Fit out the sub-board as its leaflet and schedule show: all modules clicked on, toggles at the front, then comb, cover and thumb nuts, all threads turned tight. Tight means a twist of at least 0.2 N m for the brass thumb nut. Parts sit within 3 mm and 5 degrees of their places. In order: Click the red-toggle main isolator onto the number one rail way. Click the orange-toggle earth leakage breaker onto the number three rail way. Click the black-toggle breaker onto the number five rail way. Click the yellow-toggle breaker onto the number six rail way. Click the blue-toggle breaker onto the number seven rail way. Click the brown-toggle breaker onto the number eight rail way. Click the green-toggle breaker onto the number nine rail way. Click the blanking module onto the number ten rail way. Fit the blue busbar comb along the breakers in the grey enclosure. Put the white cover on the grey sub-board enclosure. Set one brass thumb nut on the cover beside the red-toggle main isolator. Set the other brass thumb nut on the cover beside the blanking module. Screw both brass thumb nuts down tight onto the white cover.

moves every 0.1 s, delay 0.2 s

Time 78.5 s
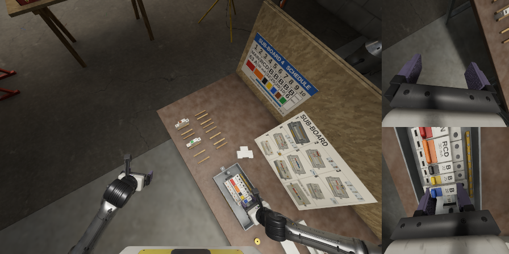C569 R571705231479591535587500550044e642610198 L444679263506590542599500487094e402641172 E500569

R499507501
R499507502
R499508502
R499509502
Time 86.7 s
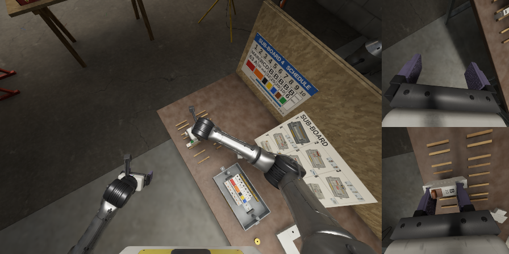C569 R508681313483594529587500550044e584637260 L444679263506590542599500486094e402641172 E500569

R533502456e540498470
R532502457
R533502457
R533501457
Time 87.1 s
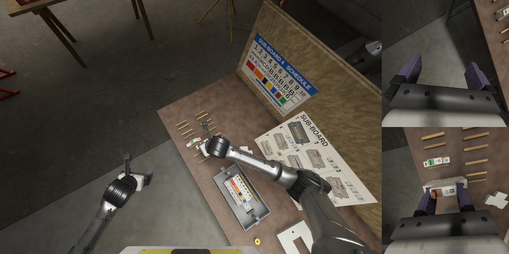C569 R522681295483594529587500550044e602637248 L444679263506590542599500486094e402641172 E500569

R532501457
R532501457
R533502457
R533502457
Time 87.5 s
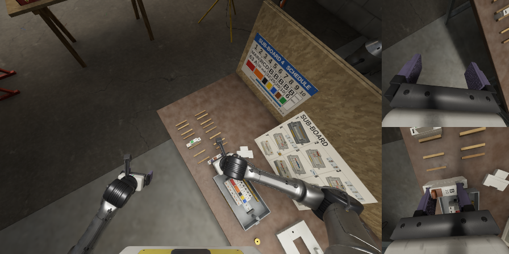C569 R538682273483594529587500550044e621631230 L444679263506590542599500486094e402641172 E500569

R533501457e532472470
R532501457e531468472
R533501457e528466472
R533501457e526465473
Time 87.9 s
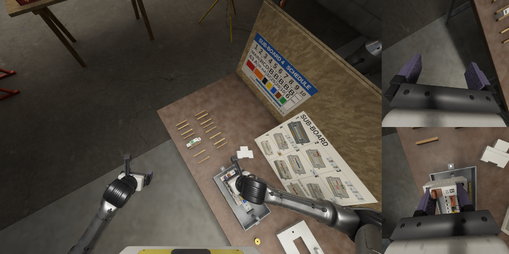C569 R550682257483594529587500550044e632623219 L444679263506590542599500486094e402641172 E500569

R532501457e524463477
R532501458
R531501460
R524501469
